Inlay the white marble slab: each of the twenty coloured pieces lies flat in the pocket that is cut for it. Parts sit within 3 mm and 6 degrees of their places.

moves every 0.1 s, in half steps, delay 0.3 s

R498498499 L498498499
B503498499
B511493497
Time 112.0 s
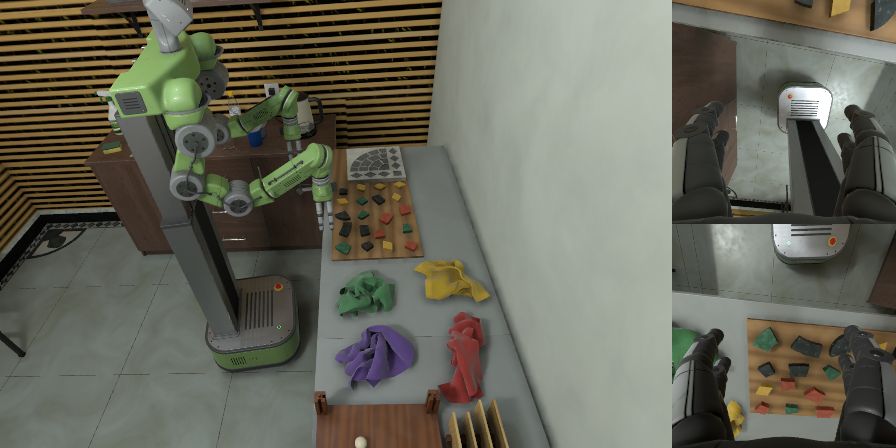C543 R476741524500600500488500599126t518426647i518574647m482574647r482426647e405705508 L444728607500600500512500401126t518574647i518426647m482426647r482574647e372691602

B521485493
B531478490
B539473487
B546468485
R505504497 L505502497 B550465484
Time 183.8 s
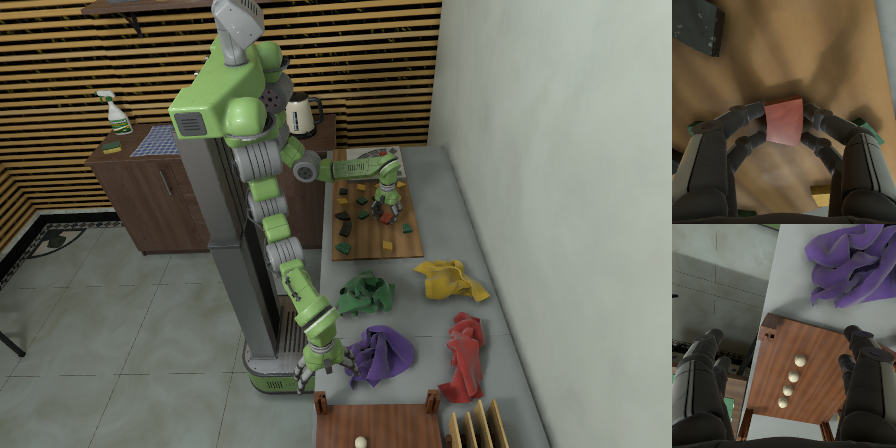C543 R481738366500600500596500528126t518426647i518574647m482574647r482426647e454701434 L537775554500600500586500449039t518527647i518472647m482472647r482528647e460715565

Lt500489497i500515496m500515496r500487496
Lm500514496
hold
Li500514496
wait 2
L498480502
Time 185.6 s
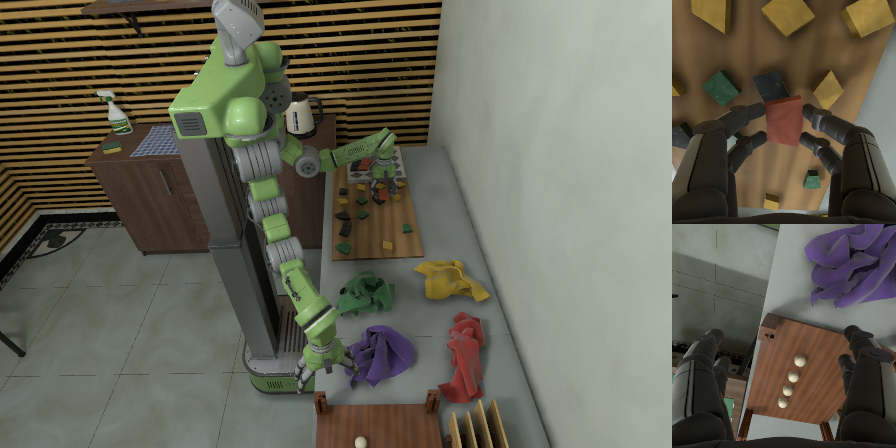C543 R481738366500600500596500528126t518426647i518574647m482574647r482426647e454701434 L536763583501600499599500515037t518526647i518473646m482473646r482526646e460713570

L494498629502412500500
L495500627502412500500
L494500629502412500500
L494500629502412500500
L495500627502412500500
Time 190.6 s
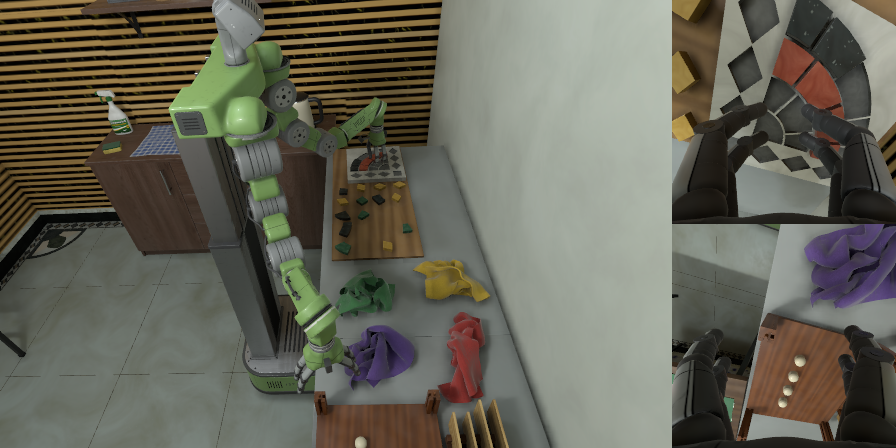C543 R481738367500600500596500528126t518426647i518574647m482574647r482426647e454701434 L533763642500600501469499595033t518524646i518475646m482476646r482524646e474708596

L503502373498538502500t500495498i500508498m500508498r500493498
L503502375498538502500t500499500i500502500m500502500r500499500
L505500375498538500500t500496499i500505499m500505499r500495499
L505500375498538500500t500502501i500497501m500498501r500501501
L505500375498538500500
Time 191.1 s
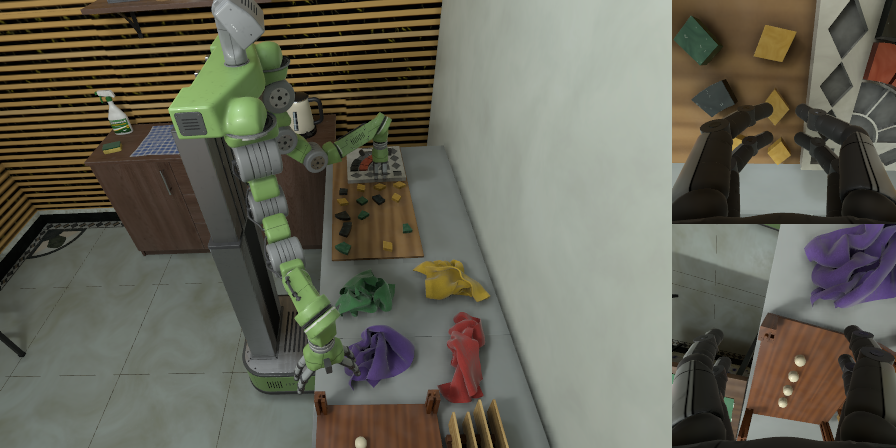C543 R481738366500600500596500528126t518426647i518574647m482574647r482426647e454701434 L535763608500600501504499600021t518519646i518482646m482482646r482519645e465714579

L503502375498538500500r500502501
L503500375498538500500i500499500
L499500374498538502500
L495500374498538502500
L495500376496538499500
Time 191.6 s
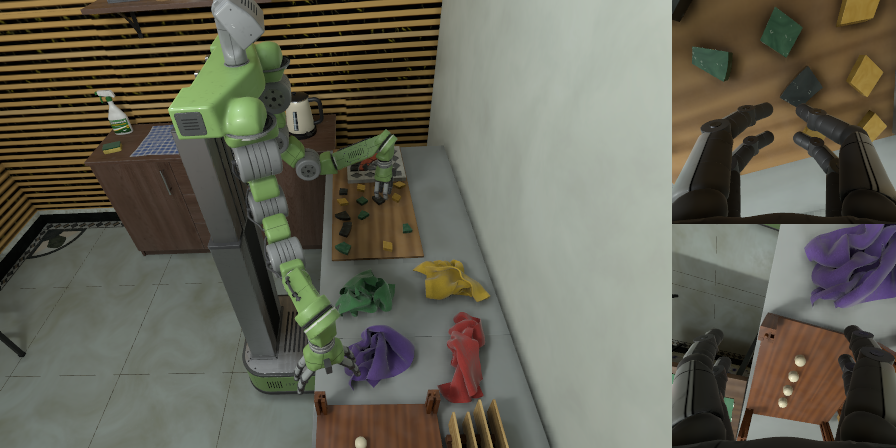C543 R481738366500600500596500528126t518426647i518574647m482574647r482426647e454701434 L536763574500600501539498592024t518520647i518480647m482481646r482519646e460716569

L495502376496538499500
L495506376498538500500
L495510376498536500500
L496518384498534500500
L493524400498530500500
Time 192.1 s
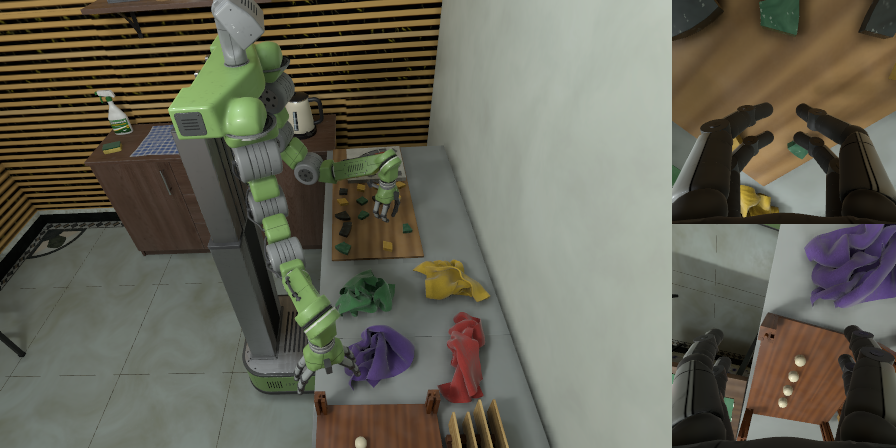C543 R481738366500600500596500528126t518426647i518574647m482574647r482426647e454701434 L535763540500600501568499573024t518520647i518480646m482480646r482520647e462715562

L496524435496520499500
L497520465496512499500
L498512488
hold
hold
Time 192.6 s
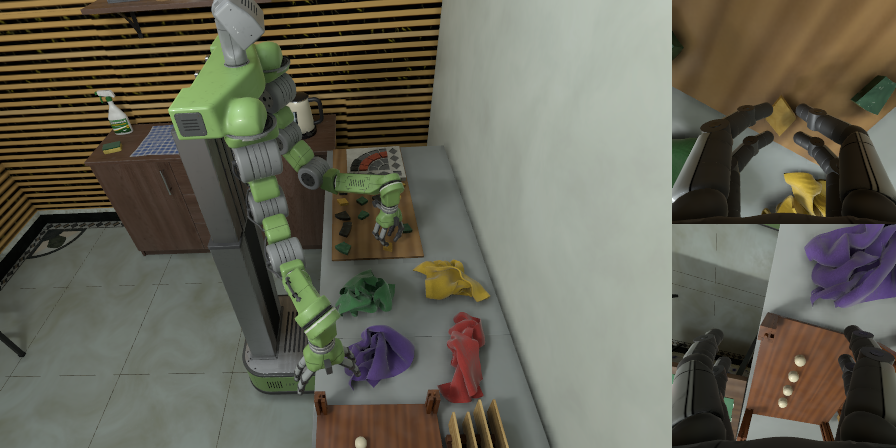C543 R481738366500600500596500528126t518426647i518574647m482574647r482426647e454701434 L534769514500600501584500554024t518520647i518480646m482480646r482520647e467714552

hold
L498510502
L496520501
L496522501
L498516502
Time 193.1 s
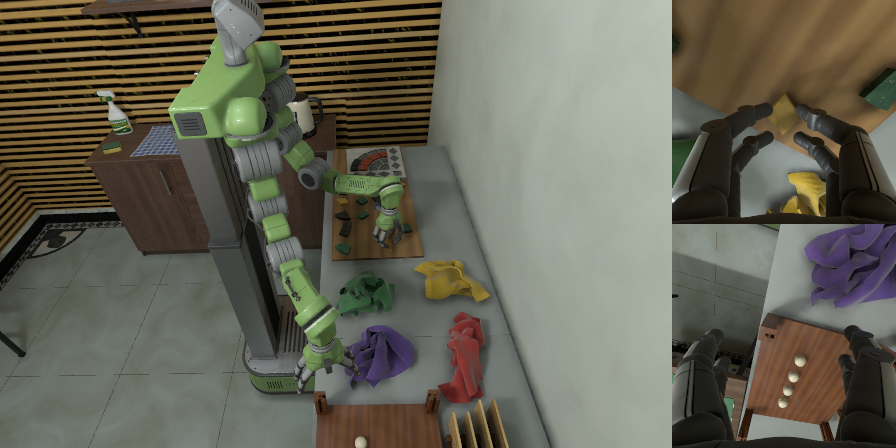C543 R481738366500600500596500528126t518426647i518574647m482574647r482426647e454701434 L534770513500600500585500552024t518520647i518480646m482480646r482520647e467714552

L500508502
hold
L498500502
Lt500497500i500502500m500503500r500497500
Lt500495500i500505500m500505500r500495500
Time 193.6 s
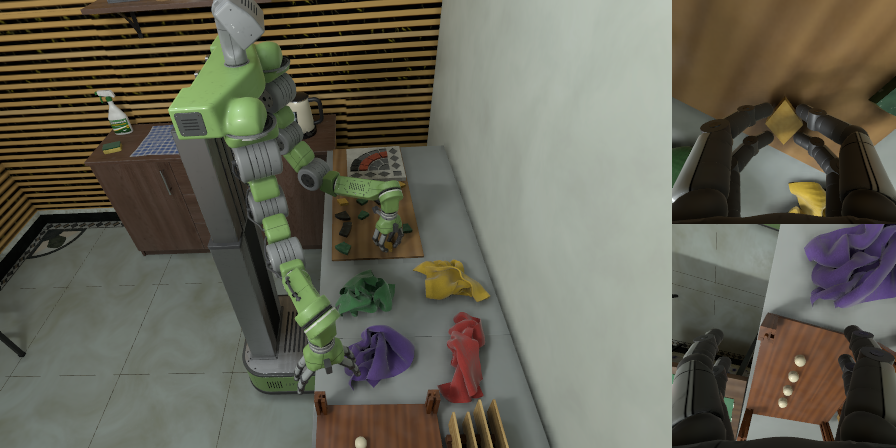C543 R481738366500600500596500528126t518426647i518574647m482574647r482426647e454701434 L534774513500600500585500553024t518520647i518480646m482480646r482520647e467715552

Lt500495500r500495500
Lt500498500i500505500m500505500r500495500
Lt500497499i500504499m500504499r500496499
Lt500494497i500508496m500509496r500492496
Lt500490496i500513494m500513494r500487494
Lt500494497i500509496m500509496r500491496
Lt500494498i500508497m500508497r500492497
hold
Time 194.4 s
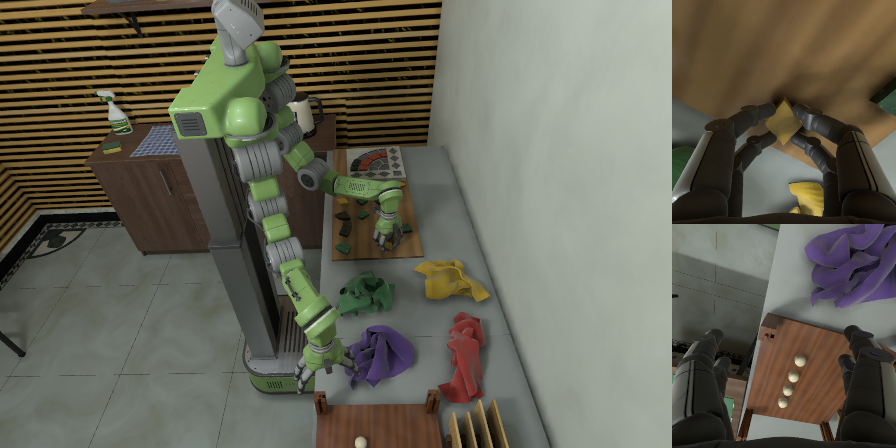C543 R481738366500600500596500528126t518426647i518574647m482574647r482426647e454701434 L534775513500600500585500552016t518516646i518484646m482485646r482515646e467715552

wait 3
L499498504
hold
hold
L498498502
hold
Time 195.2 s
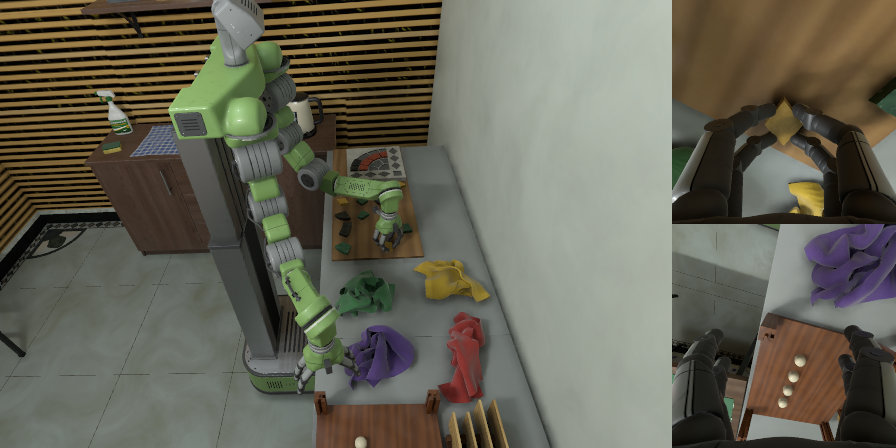C543 R481738366500600500596500528126t518426647i518574647m482574647r482426647e454701434 L534774514500600500585500552016t519516646i518484646m482485646r482515646e467715552

L498494502
L498480502
L497464504
L498454512500498500500
L498454528500494500500
L499464559500486500500t500493497i500510496m500510496r500489496
L498478591500478502500t500492497i500511496m500511496r500488496
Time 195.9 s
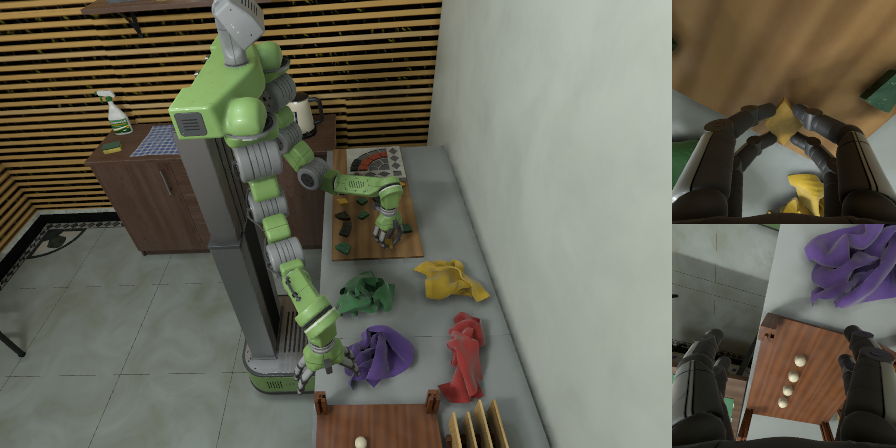C543 R481738366500600500596500528126t518426647i518574647m482574647r482426647e454701434 L534769514500600500585500553016t519516646i518484646m482485646r482515646e467715552

L498490615500474502500t500491497i500512496m500512496r500487495
L501498626502472500500
L503500628502470500500
L505500626502470500500m500512495r500488495
L507500627502470500500
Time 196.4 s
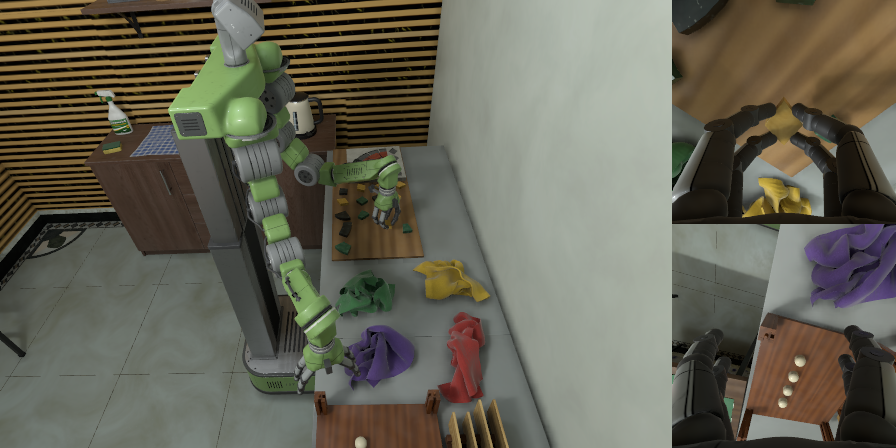C543 R481738366500600500596500528126t518426647i518574647m482574647r482426647e454700434 L534762536500600499575500567015t519515646i518484646m482485646r482515646e463715559

L505500628502470500500
L498500629502470500500
L490500628502470500500
L480500628502470500500
L471500625502470500500
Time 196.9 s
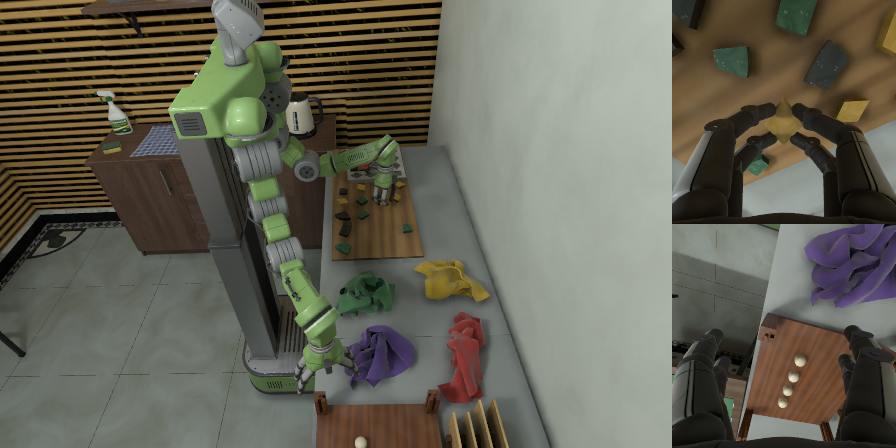C543 R481738366500600500596500528126t518426647i518574647m482574647r482426647e454701434 L536762569500600499553501585015t519515646i518484646m482485646r482515646e460716567

L459500621502470500500
L449502618502470500500
L436504612502470500500
L426506602502472500500
L423510591502474502500
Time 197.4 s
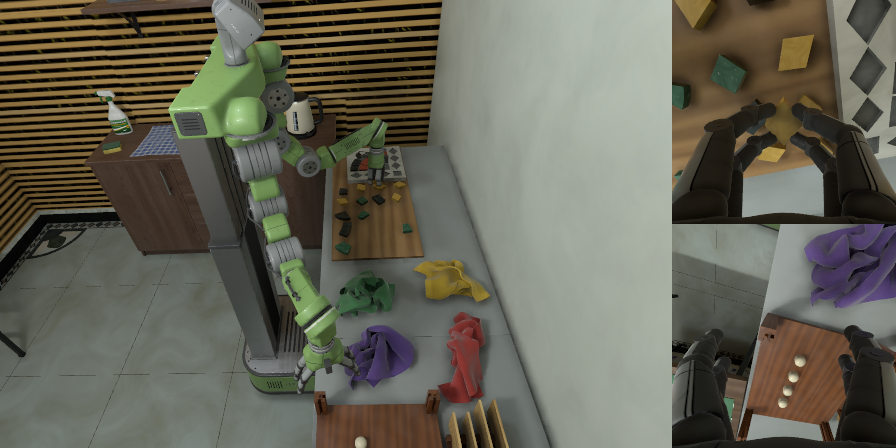C543 R481738366500600500596500528126t518426647i518574647m482574647r482426647e454701434 L529762602501600499528501596015t519515646i518484646m482485646r482515646e459715574

L431514578502476502500
L453514554502482500500
L475512529502490500500
L490506513t499493497i501511496m501510496r501490496
Lt499495498i501509497m501508497r501492497
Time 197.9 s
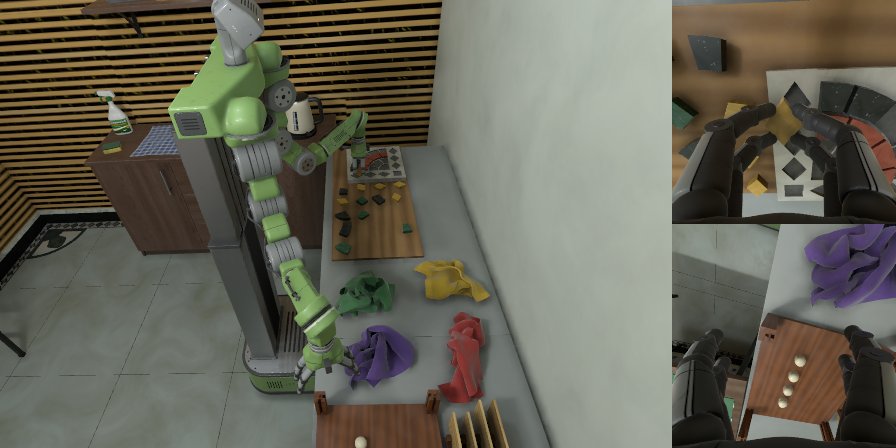C543 R481738366500600500596500528126t518426647i518574647m482574647r482426647e454701434 L511765627501600499504501600015t519515646i518484646m482485646r482515646e453716578

Li501509497m501508497r501492497
Li501508497m501508497r501492497
L498500502i501508497m501508497r501492497
L498504502
L500510500
L500510500
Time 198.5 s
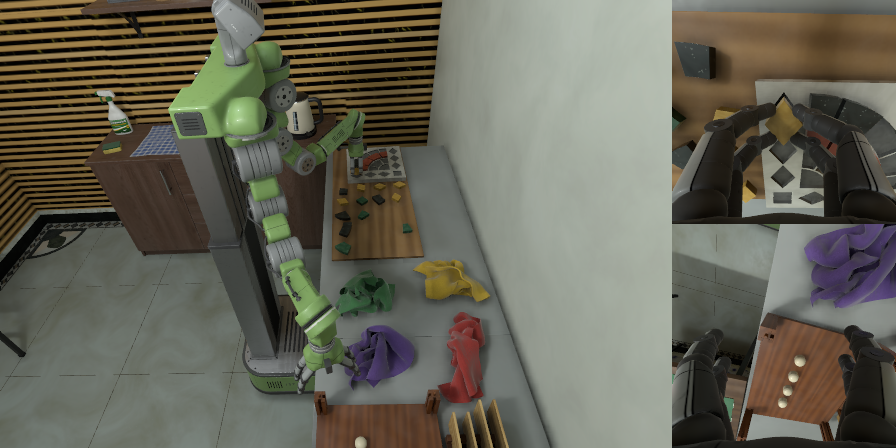C543 R481738366500600500596500528126t518426647i518574647m482574647r482426647e454701434 L509766629500600500501500600016t518516646i518484646m482485646r482515646e452717578

L498510500
L498510502
L498510500
L498508500
L498508502t500495498i501506498m501506498r501494498
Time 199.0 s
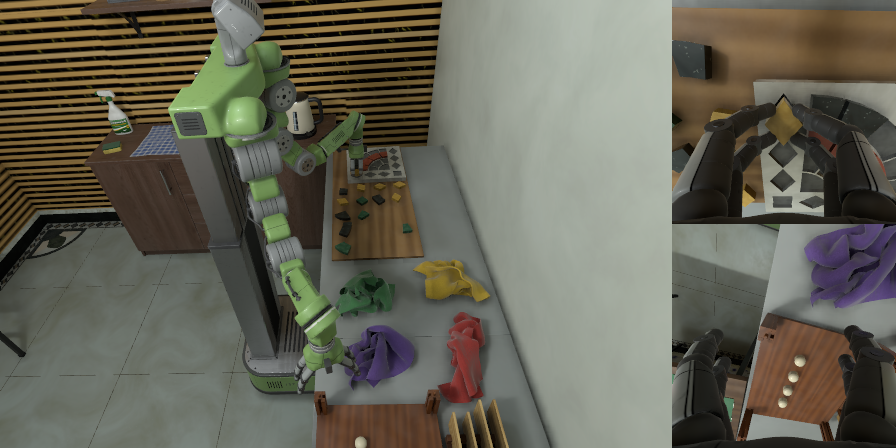C543 R481738366500600500596500528126t518426647i518574647m482574647r482426647e454701434 L509768629500600500501500600016t518516646i518484646m482485646r482515646e452717578

Lt500498499i500502499m500502499r500498499
Lt500501500i500499500m500499500r500501500
Lt500502500i500499500m500499500r500501500
Lt500502500i500498500m500498500r500502500
Lt500502500i500498500m500498500r500502500
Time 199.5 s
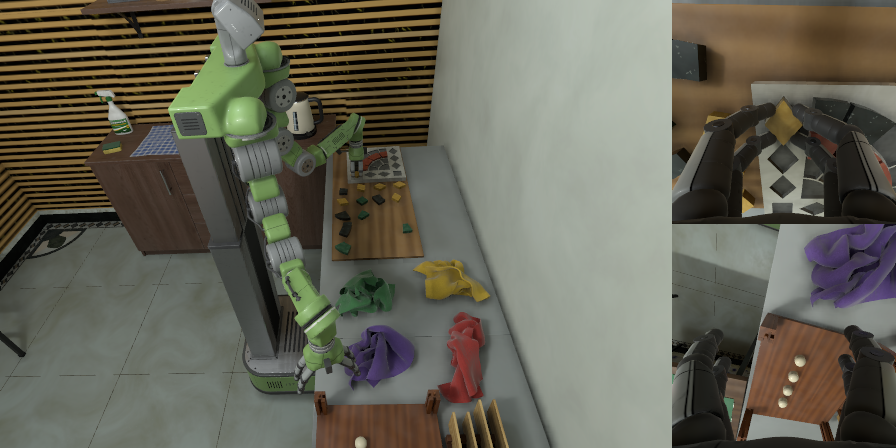C543 R481738366500600500596500528126t518426647i518574647m482574647r482426647e454701434 L509771629500600500501500600017t518516646i518483646m482484646r482516646e452718578

Lt500502500i500497500m500497500r500503500
Lt500502500i500498500r500502500
Lm500499500
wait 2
L498488500
L498474500t500503500i500497500m500497500r500503500
L505468493500496500500t500508500i500492500m500492500r500509500
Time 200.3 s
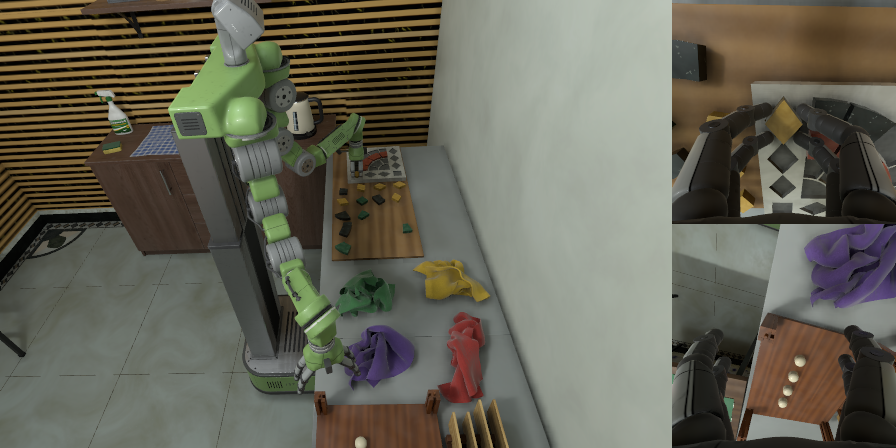C543 R481738366500600500596500528126t518426647i518574647m482574647r482426647e454701434 L509771629500600500501500600025t518520646i518479646m482480646r482519646e452718578

L513470482500488502500m500492500
L533476458500474502500
L552486437500460500500
L567492421500450500500
L570498414498444500500
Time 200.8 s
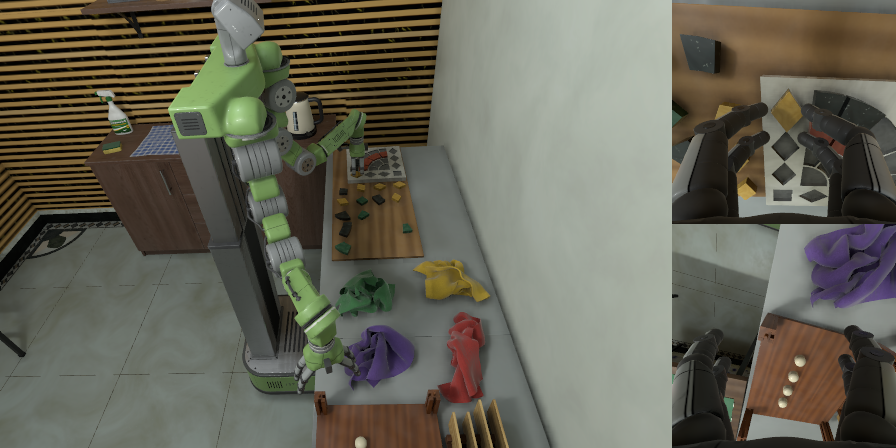C543 R481738366500600500596500528126t518426647i518574647m482574647r482426647e454701434 L511765627500600500497500600038t518527646i518473646m482474646r482526646e453716578

L563500405498444498500
L552500399498444498500
L543498393498442498500
L539498391498442498500
L537500388498444498500
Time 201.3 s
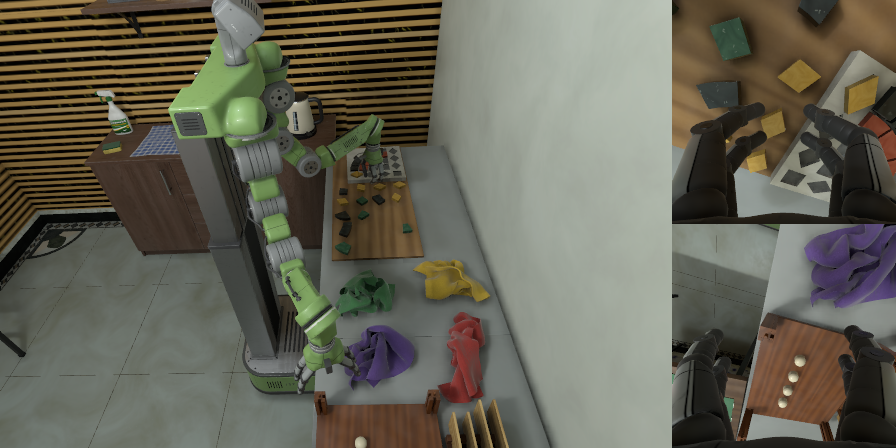C543 R481738366500600500596500528126t518426647i518574647m482574647r482426647e454701434 L528763605499600501453499588041t518528646i518471646m482472646r482528646e459717575

L539500391498444500500
L541500393498442500500
L543500393498444498500
L543504393498444498500
L544510396498444498500
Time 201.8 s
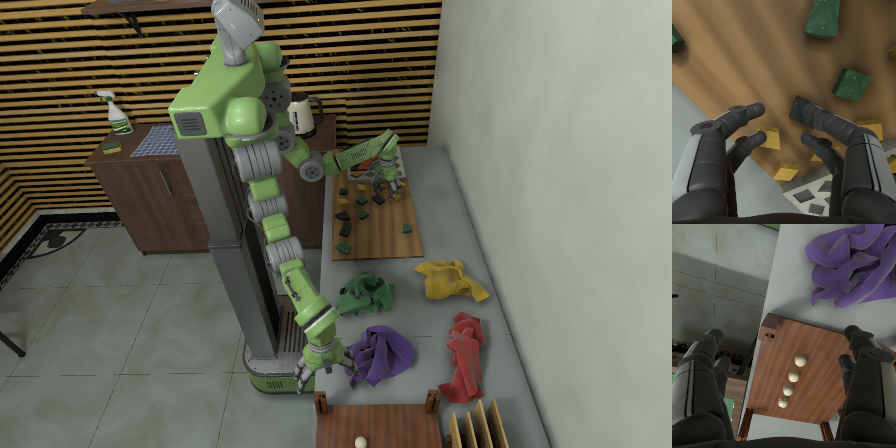C543 R481738366500600500596500528126t518426647i518574647m482574647r482426647e454701434 L539763575499600501414499552041t518528646i518471646m482472646r482528646e465718569

L541518403498448498500
L535522414496454497500
L525522443496468497500
L512520472498484498500
L503512492498494498500
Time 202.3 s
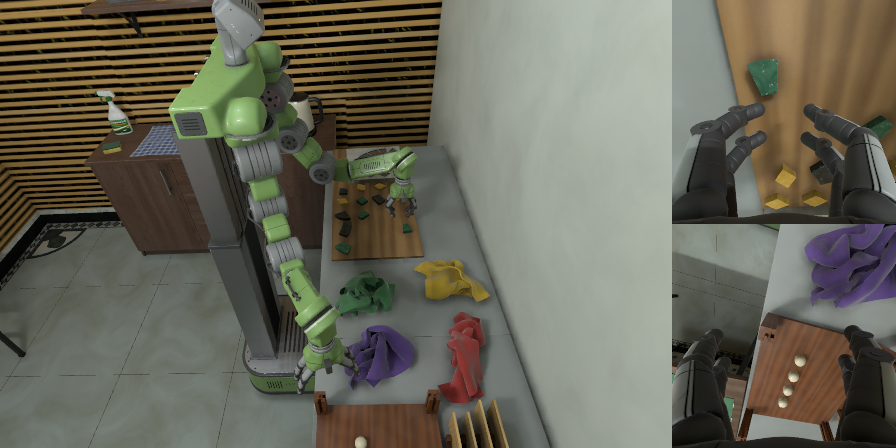C543 R481738366500600500596500528126t518426647i518574647m482574647r482426647e454701434 L551765547499600502400499502041t518528646i518471646m482472646r482528646e477715560

hold
hold
hold
L500510502498504500500
L502520502498506500500
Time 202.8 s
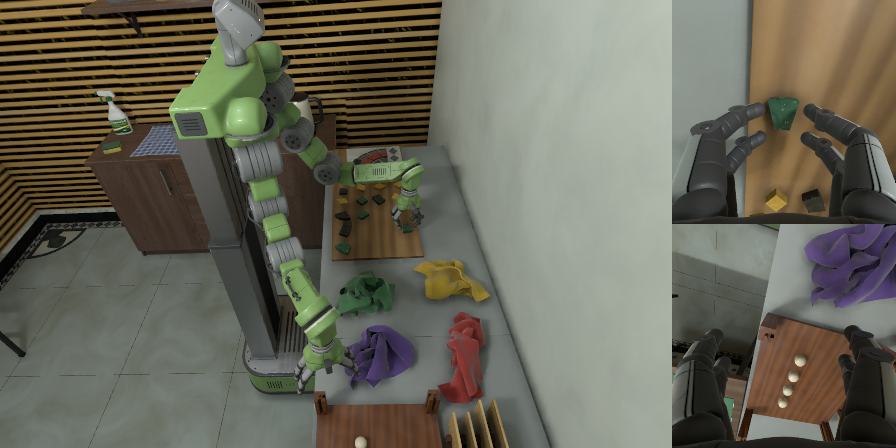C543 R481738366500600500596500528126t518426647i518574647m482574647r482426647e454701434 L555770538500600501401500486041t518528646i518471646m482472646r482528646e480713557

L501522504
L499518504
hold
hold
hold
